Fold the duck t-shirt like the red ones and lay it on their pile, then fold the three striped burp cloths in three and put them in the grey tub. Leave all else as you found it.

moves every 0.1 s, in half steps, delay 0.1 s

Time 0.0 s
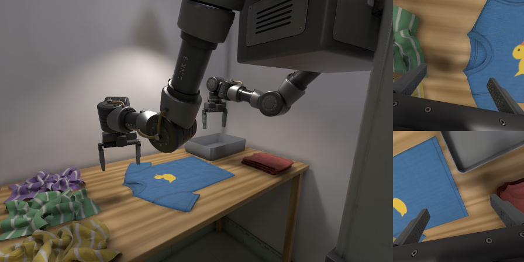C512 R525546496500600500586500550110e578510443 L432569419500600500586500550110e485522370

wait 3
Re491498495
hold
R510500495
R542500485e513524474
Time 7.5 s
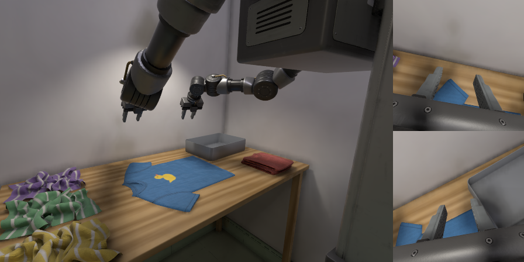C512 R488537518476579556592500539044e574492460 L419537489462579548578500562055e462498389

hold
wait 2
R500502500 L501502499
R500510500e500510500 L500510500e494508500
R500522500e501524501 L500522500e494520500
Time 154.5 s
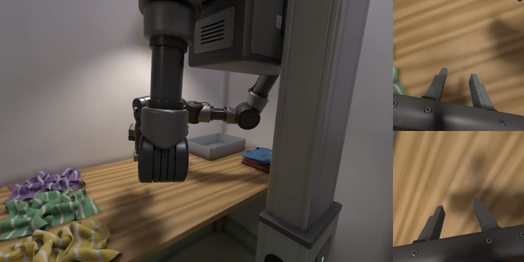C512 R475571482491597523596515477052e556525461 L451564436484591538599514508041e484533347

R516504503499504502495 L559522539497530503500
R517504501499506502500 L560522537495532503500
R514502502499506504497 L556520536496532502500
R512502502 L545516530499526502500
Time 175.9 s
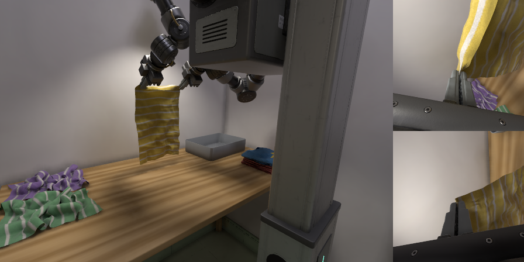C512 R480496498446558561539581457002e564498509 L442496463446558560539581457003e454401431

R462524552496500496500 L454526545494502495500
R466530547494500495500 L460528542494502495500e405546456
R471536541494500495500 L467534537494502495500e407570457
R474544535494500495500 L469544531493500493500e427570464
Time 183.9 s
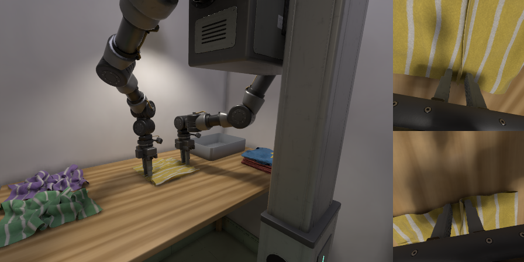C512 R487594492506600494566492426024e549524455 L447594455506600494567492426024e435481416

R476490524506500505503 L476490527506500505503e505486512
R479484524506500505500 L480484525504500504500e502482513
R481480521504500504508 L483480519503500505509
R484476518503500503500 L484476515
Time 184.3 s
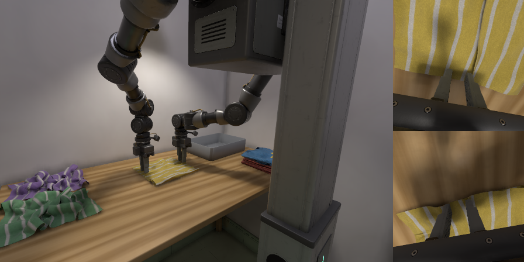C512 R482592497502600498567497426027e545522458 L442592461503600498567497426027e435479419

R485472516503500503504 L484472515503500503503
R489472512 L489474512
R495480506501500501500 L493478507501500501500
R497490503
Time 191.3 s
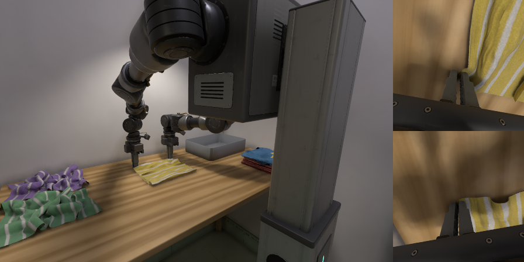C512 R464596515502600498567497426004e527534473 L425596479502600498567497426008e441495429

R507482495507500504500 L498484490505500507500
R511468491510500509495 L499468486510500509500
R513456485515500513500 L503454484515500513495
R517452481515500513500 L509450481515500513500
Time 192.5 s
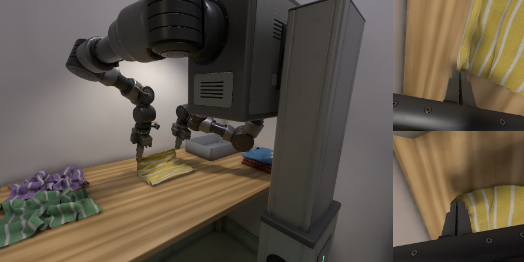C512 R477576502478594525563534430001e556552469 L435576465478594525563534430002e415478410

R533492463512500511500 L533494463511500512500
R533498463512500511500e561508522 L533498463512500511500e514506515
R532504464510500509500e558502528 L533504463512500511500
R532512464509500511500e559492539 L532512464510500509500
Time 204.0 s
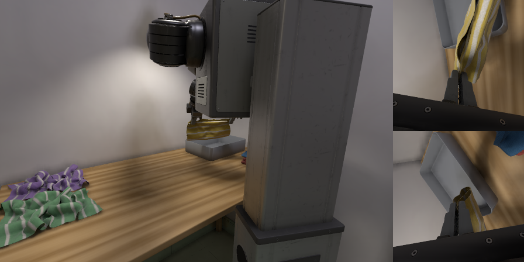C512 R548541513488579560516562423003e619539475 L496541503487579560516562423004e464444476

R527500569500486500500 L544498535500486500500e564488505
R533498588500482500500 L554498546500482500500e568500506
R532500592500482500500 L551500549500482500500
R526498591502482500500 L545500550500482500500
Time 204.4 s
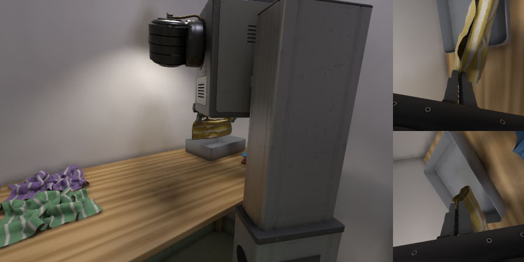C512 R552541527482579558523561424003e616544470 L505541510482579559523562425004e477442477

R519498588502482498500 L537500548500482500500
R514500582502482498500 L531500547500482500500
R512500580502482500500 L527500546502480500500
R509500575502482500500 L521500547502480500500
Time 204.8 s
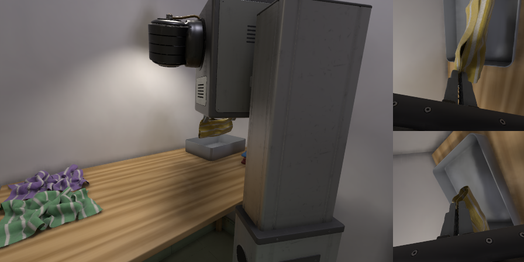C512 R557541545474579555533561428003e598546465 L513541520474579555533561428004e488445478

R502498570502482498500 L514500544500482500500
R495498566502480498500 L506498542500482498500
R487498563500480498500 L500498541502482498500
R482496558500482500500 L496500538502482500500
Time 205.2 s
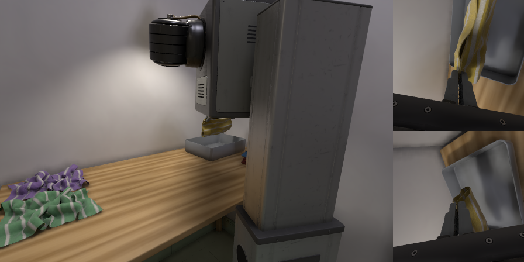C512 R558541561466579551543561434003e580539469 L516541530466579551543561434004e495450478

R479496555500484500500 L491500535500482500500
R475500550500484498500 L485502534498484500500
R472514547495490493500 L481518533493490494500
R468530545490496490500 L474534536490498490500
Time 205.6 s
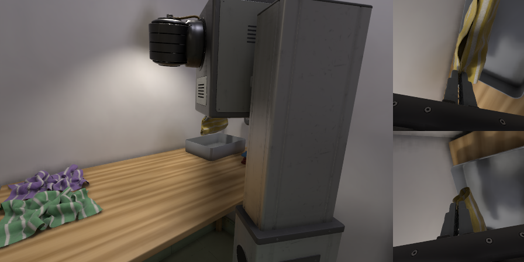C512 R555542571461579546551561439004e572527477 L515541537460579546551561440004e500455478

R467550540488500487500 L468552538488500487500e469550510
R464560538488502489500 L463562539488500487500e467566510
R470554529489502492500 L467558530490500490500e480560506
R478538520493500493500 L475542521493500494500e487546502
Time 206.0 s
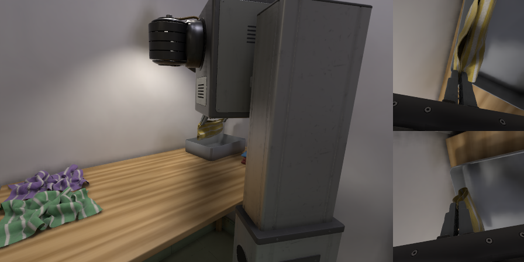C512 R548550580465585539557552437004e572516485 L509550545465585539557552436004e496465480

R488520508e501478515 L488520510
hold
hold
L501502496500500498500
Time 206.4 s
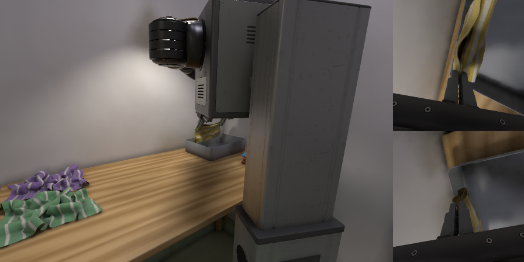C512 R544557584469588535559547434003e572510489 L505557549468588535559547434004e495471480

hold
hold
hold
hold
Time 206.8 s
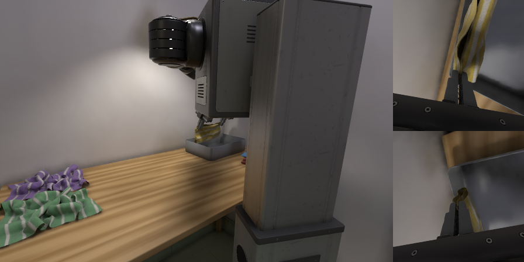C512 R544557584469588535559547434003e572511488 L505557549469588535559547434004e494471480

L500498498
L500498498
hold
hold
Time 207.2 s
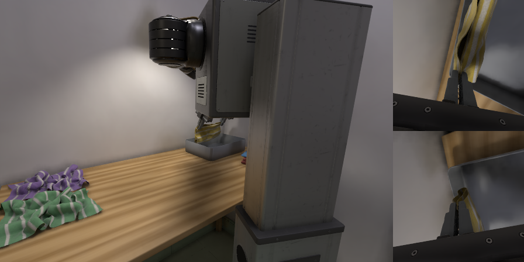C512 R544557584469588535559547434003e572511488 L505557549469588535559547434004e494471480

hold
hold
R500510498498500498500 L502510498498500500500e502516498
R503522496496500497500 L503522496496500497500e500528500
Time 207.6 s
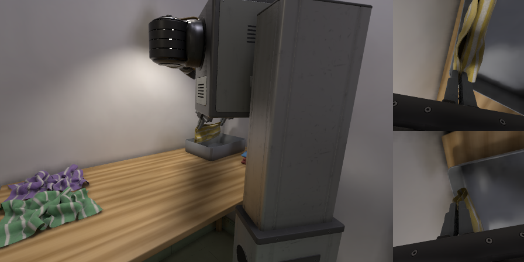C512 R544557584469588535559547434003e572511488 L505557549469588535559547434004e494471480

R505534497493500494500 L503536496493500494500e503536496
R507542495491500494500 L503544495493500493500
R508544489493500493500 L510546490493500493500
R513542484493500493500 L513542484493500494500
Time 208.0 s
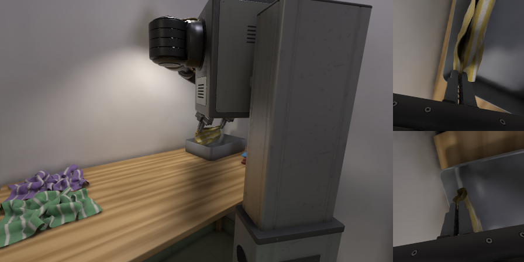C512 R545564583472591531561542432003e574508490 L506564548472591531561542432004e495478479

R517538479493500494500 L519538477493500494500
R524538474493500494500 L524538474493500493500
R524538470493500493500 L526536473493500493500
R526536471493500493500 L526536471491500492500
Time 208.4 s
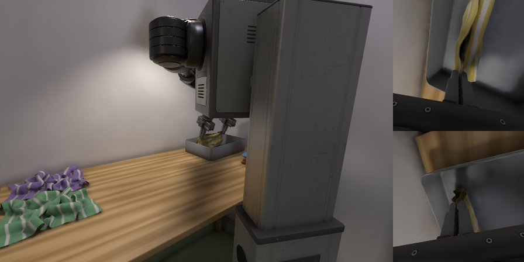C512 R548573579476593527562536430003e575512489 L509573544476593527562536431003e496483478

R524536472491500494500 L524534470491500492500
R524536472491500494500 L524536472491500494500
R524534474491500492500 L524536474491500494500
R524536472491500492500 L524534474491500492500
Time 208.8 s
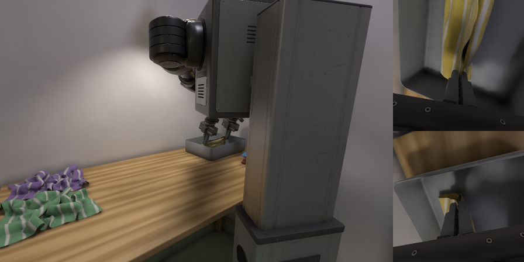C512 R554581573481596521564528429003e577517487 L515581538481596521564528429003e498488477

R524534474491500492500 L522534474493500493500
R522534474491500492500 L522534474493500493500
R519526479493500494500 L519528477493500493500
R513520484495500495500 L513518484495500495500
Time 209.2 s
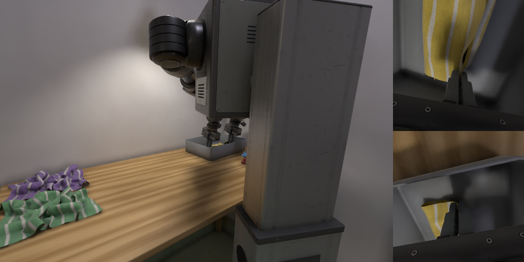C512 R559588567487598515565520427003e579521485 L520588532486598515565521427003e500493476

R508510491 L508510491
hold
hold
hold
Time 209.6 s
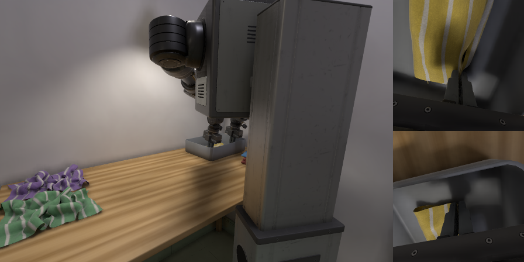C512 R561591565489599513566517427003e579522485 L522591530488598513566518427003e501495475

hold
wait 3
R500504498500500500507 L500504498500500500510
R503506496500500500518 L503508496500500500519
R506506493 L505506495
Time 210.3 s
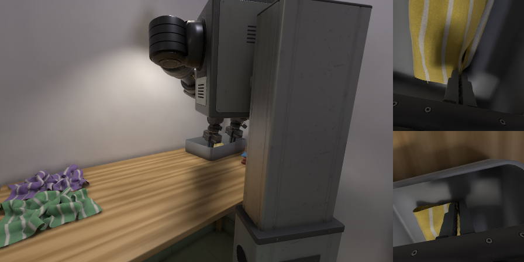C512 R561592565489599513566517427013e579522485 L522592530488598513566518427004e501495475

R506502493500500500504 L505502495498500500514
R505500495 L503500495
R503498496 L503500495
hold
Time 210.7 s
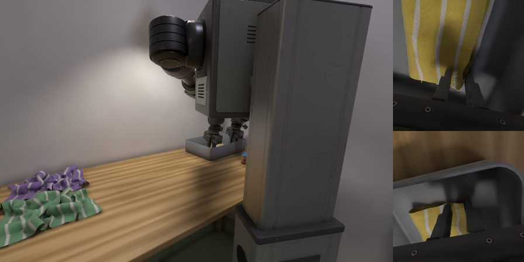C512 R562592564489599513566517427024e580524483 L523592529488599512566517427025e502496475

R503500496 L503500496
R510498492498500500500 L508498489498500498500
R516496483496500497500 L516494483
R519482479 L519482479496500497500
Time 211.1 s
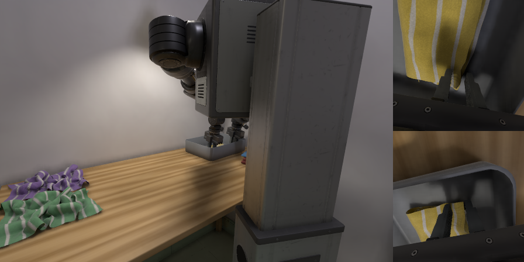C512 R563592562489599512566516426024e580526482 L524592527489599512566516427025e501496475

R517470479498500498504 L519468479498502498504
R509458487502500500500 L508458489502500500500
R500452498503500505508 L498452498503500505506
R497448504505500505500 L497448504505500505500e490458510
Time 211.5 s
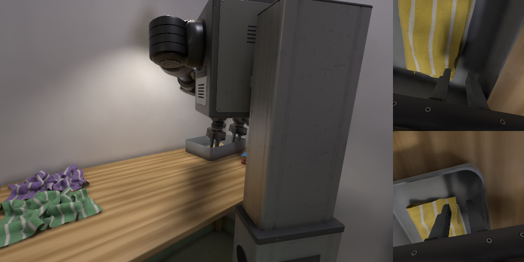C512 R566586559490599512566516426028e583531478 L527586524490599512566516426029e496491477

R497448504507500506500 L497448504507500506500
R497448504509500508500 L497448504509500508500
R498448502512500511504 L498448502512500513503
R500448500514500513500 L500446500514500513500
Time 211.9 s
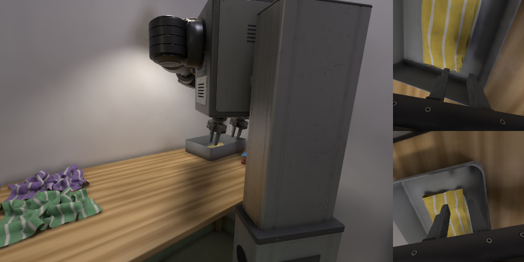C512 R565573560484597518565524428036e584532478 L526574525484597518565524428036e494483479

R500448500514500513500 L502448498514500513500e510458502
R502458500510500510500 L500458500512500511500e512456500
R500470498507500507500e502508492 L500470498507500507500e514468501
R500484498505500503500e501510496 L500484500503500505500
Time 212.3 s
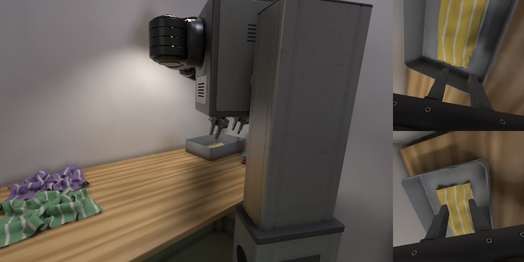C512 R565563560476593527562536430036e585535475 L526563525476593527562536431036e495474480

Re502506498
R500500502500500500500
hold
hold
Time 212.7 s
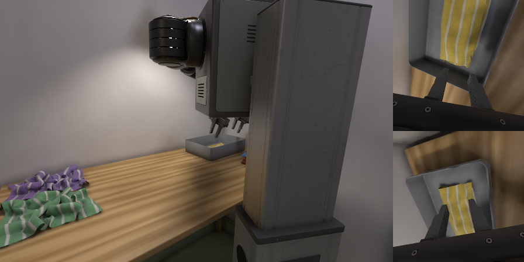C512 R565562560475593528562538431036e585536474 L526562525475593528561538431036e497472479

hold
R486500489500502498500 L498500491503498495500
R472502478501506494500 L496502481504496489500e464490507
R456504465500508492500e507512493 L492504470506494483500e446482505
R444502454500510490500e513516486 L490504461508492479500e432488504
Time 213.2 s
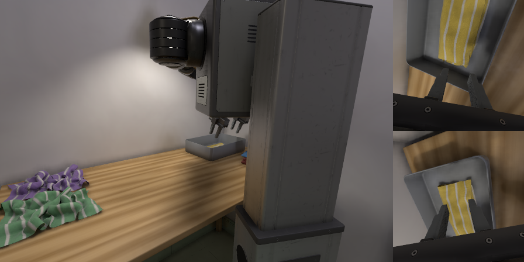C512 R562563558477593529561537430036e586537473 L526563523478593529564537432036e493471480

R437504450500510488500 L490502457509492477500e424500503
R437508446500510488500 L492504458509492475500e425508499
R439504451500512488500 L492504460509490475500e427508497
R441504451500510490500 L492504460507492477500
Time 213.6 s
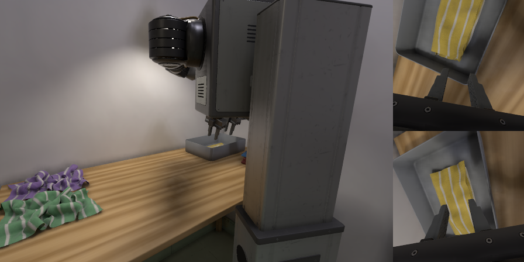C512 R550564547488594531559532425036e589539471 L524563515491593535573530439036e478471481

R453504462500508492500 L492504468506494481500
R465504470499506494500 L495502476505494487500
R483500484 L497500487
L501500496500500498500
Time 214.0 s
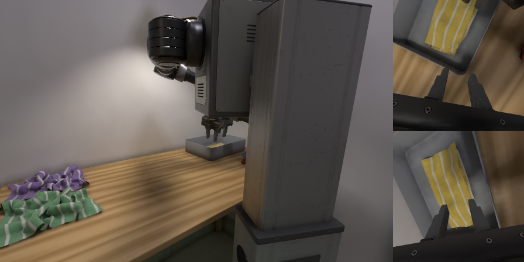C512 R539565539497595532555528422036e588538473 L522564508502592539580522444036e466473479

R502500500
R500500500500500500500
hold
hold
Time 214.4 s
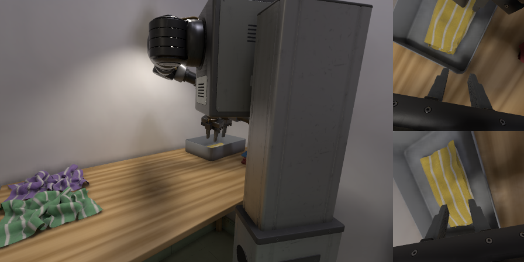C512 R539565538497595531555528421036e588537473 L522564507503592539580521444036e465473479

R500500500
B500500504
B500500511
B500500520
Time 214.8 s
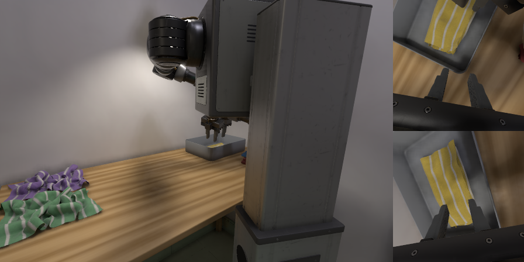C512 R538565538497595531555528422036e588537474 L522564507503592539581521445036e465473479

B500500528
R496500499 B500500536
B500500543
L498500499 B500500550
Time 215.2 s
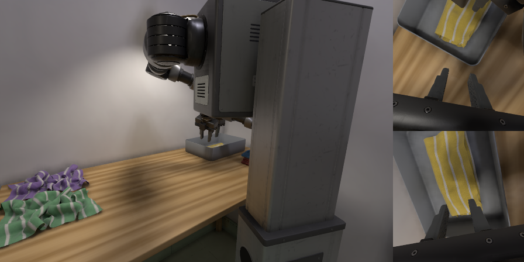C512 R526565537495595531562528426036e581537476 L512564505500592539585521451036e458473472

B500500556
R498498499 L499500497 B500500562
B500500567
B500500572
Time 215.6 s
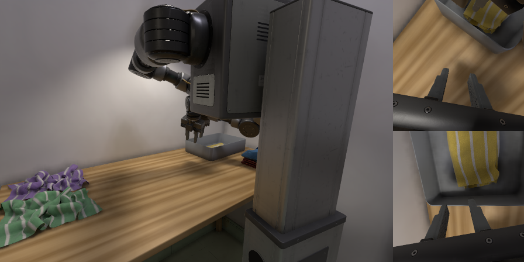C512 R500565531490595530573528437036e564537480 L492564497493592539592521466036e444473455

R499500497 B500500576
L498500499 B500500577
B500500580
B500500582
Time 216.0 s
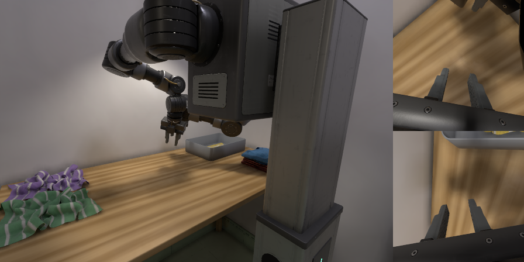C512 R467565516483595527585528455036e541537481 L467564481485592536597521487036e430473430

L501498499 B500500583
B500500583
B500500582
B500500579
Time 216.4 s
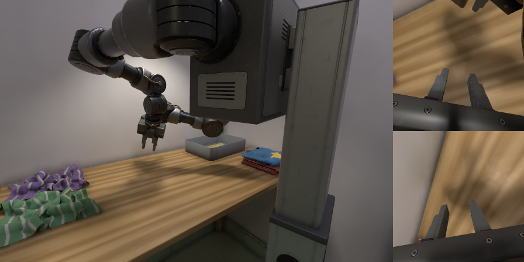C512 R437565491477595522594528478036e517537476 L445564457476592531597521512036e421473398

B500500576
B500500574
B500500570
B500500565
